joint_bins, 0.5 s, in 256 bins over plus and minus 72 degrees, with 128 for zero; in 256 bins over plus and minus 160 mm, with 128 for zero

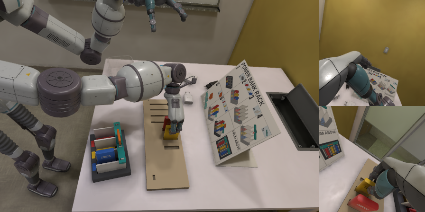R joints 97 -4 -95 45 55 -101 124, 865 61 116, -1 -1 -100, 27 -96 0, 11, tips 21 43 153, 33 75 154, 8 75 154. L joints 53 24 4 124 24 -84 67, 752 288 493, 64 -55 -53, -73 -64 -22, 119, tips 21 14 152, 30 -130 154, 6 -130 154. Torso joints 516. Base. Camera 845 -520 876, -7 67 -74, 97 20 10

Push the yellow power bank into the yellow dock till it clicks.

134 130 129 134 132 123 128 0 128 128 128 128 128 128 128 128 128 128 128 128 128 128 128 128 255 128 128 128 128 128 128 128 128 128 127 128 128 128
